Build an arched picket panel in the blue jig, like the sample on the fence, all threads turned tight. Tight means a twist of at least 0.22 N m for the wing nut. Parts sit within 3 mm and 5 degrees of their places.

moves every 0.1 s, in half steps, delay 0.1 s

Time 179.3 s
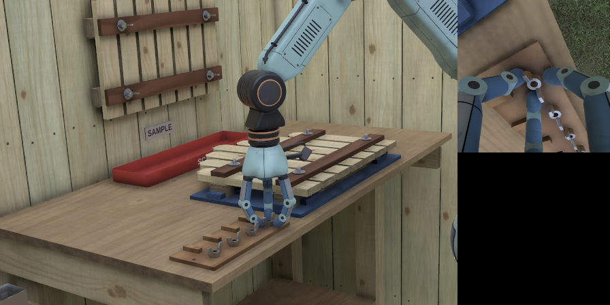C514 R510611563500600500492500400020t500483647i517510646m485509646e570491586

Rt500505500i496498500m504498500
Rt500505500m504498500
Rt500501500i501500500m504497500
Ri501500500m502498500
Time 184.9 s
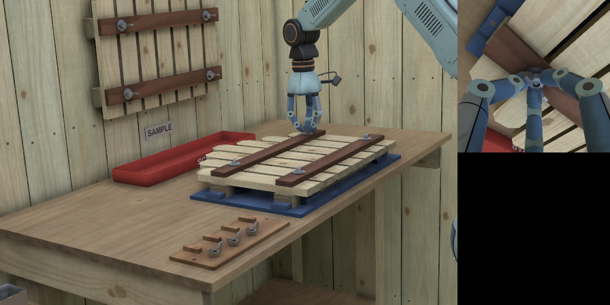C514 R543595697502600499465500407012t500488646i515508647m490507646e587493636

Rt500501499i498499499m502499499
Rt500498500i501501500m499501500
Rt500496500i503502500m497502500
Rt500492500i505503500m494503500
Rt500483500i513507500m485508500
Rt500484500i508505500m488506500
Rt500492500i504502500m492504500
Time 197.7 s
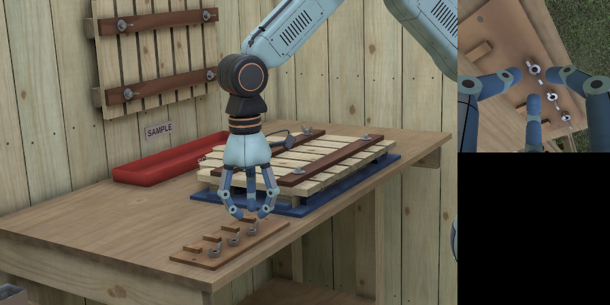C514 R502604551500600500490500400031t500477647i520512646m480512646e568494581

hold
hold
hold
R500512500500498500500
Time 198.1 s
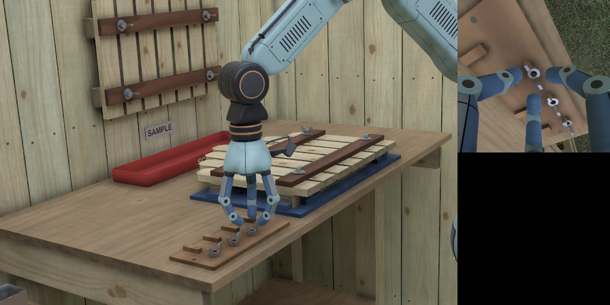C514 R502605551500600500490500400031t500477647i520512646m480512646e567495581

R500524500
R500528500500498500500
R500524500t500505500i496498500m504498500
R502514502
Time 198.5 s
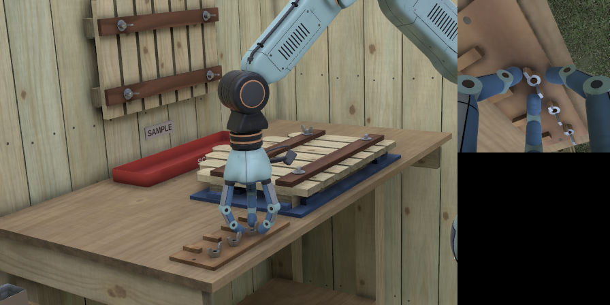C514 R502610551500600500492500400029t500478647i520511646m480511646e565497580

R500506502t500505500i496498500m504498500
R500502500t500505500i496498500m504498500
Rt500505500i496498500m504498500
Rt500505500i496498500m504497500
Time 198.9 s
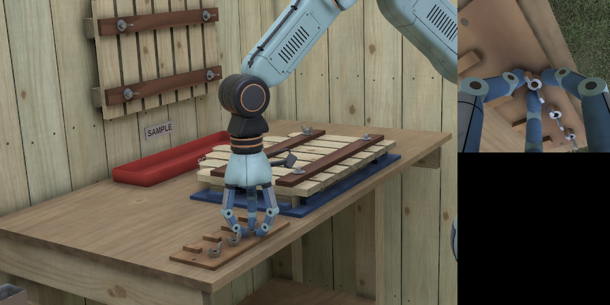C514 R502611551500600500492500400018t500484647i515509647m485509646e565497580

Rt500505500i496497500m504497500
Rt500501500i500500499m504497500
Rm505498500
Rt500499499i500500499m505497499
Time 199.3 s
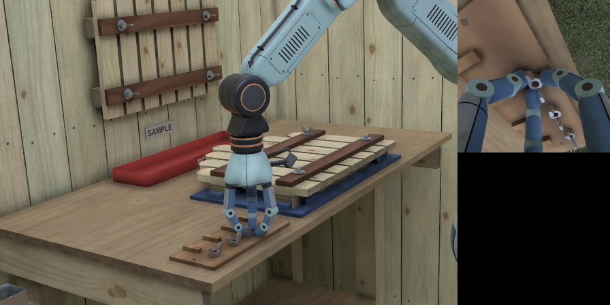C514 R502610551500600500492500400014t500486647i515509647m488507647e565497580

Rt500505498i494496498m504498498
Rt500509496i489494495m507496495
R502500500t500512495i485492493m511494493
R500482500
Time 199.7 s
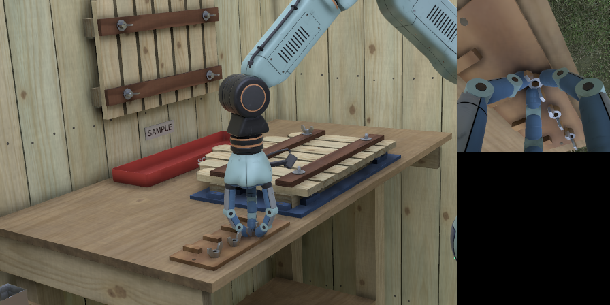C514 R502611551500600500492500400011t500488646i513508646m489506646e565497580

R500460502i487491493
R507438512
R516420525
R532420554
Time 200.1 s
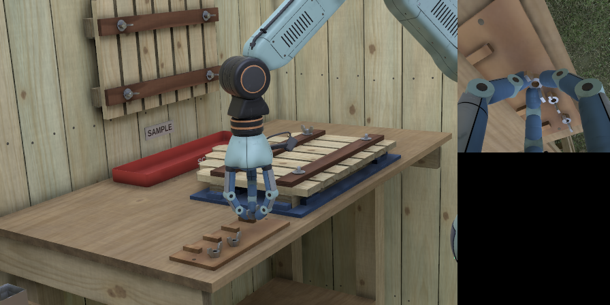C514 R504598554500600500492500400010t500488646i513508646m489506646e572491583

R548432579
R559456596
R566476605
R568492607
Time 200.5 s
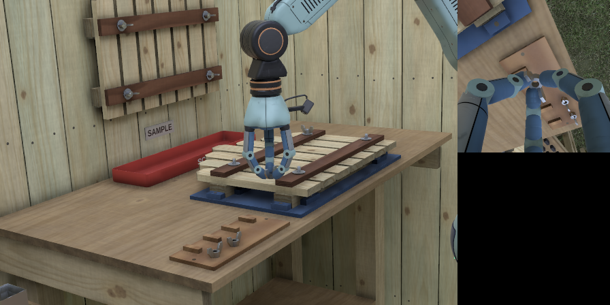C514 R516587574500600500492500400010t500488646i513508646m489506646e587480593

R568498609
R570500611
R568500609
R566500607
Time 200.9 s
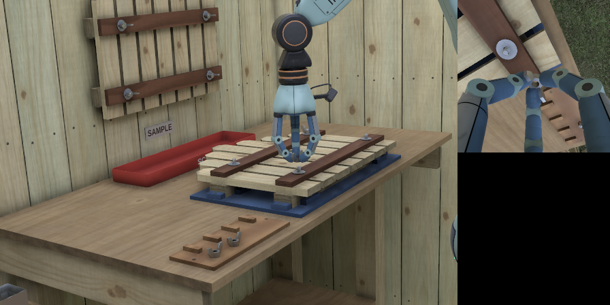C514 R531587598500600499492499400010t500488646i513508646m489506646e601475600

R568500609
R570500611i488490493
R568500609
R566502609
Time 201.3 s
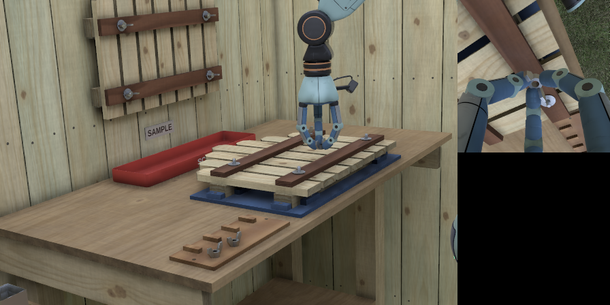C514 R546587622500600499492499400011t500488646i514508646m489506646e611472600

R568502611
R568500611500500500500
R568500611
R568500611
